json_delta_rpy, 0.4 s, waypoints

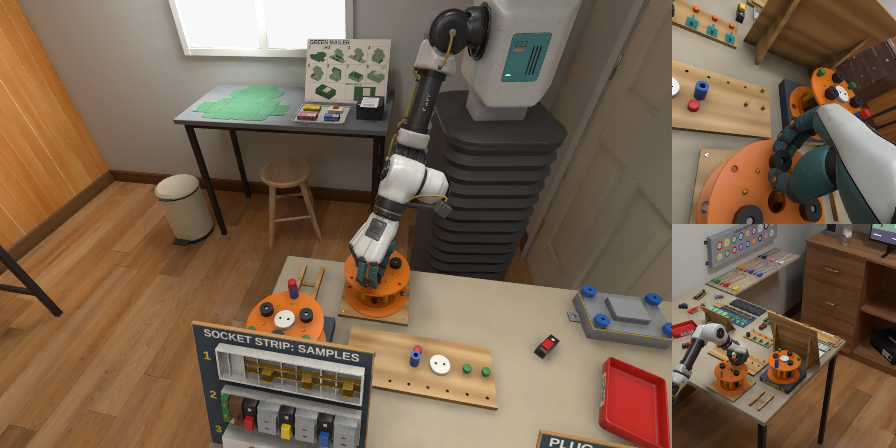R 488 -358 112, 0 2 -100, 82 -58 -1, 19, tips 15 31 124, 24 64 125, 6 65 125, -10 42 56, -22 41 51. Base. Camera 978 -398 685, -76 -6 -65, -5 100 -4

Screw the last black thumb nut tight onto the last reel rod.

{"arm": {"position": {"x": 0.4, "y": -0.8, "z": -0.4}, "rotation": {"roll": -1.0, "pitch": 0.3, "yaw": -51.9}, "grip": 0.04, "thumb": {"thumb_x": 0.9, "thumb_y": 14.1, "thumb_z": -4.2}, "index": {"index_x": -1.4, "index_y": -7.1, "index_z": -2.0}, "middle": {"middle_x": -0.2, "middle_y": -7.0, "middle_z": -2.5}, "ring": {"ring_x": -1.0, "ring_y": 1.0, "ring_z": -1.0}, "little": {"little_x": 0.0, "little_y": 1.0, "little_z": 0.0}}, "base": {"forward": 0.0, "left": 0.5, "turn_left": 0.0}}
